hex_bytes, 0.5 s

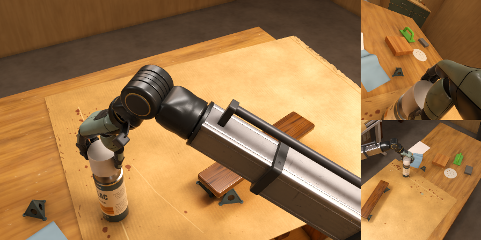R -161 599 529, 0 100 0, -91 0 42, 56, tips 16 13 124, 22 83 126, 4 84 125, -13 77 122. Camera 807, 0 68 73, 100 0 0

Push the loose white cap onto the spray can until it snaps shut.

8087F3911800800800913800800800800800800800800800800800800
